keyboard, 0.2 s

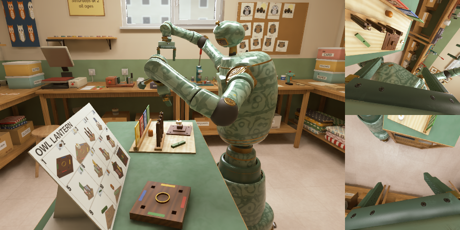R -43 85 1541, -1 100 -2, -88 -2 -48, 110. L -21 197 933, 18 61 78, -9 -78 63, 110. Base. Camera 481, 0 31 95, 100 0 0

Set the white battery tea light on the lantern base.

L> f5 s2 k1 q1
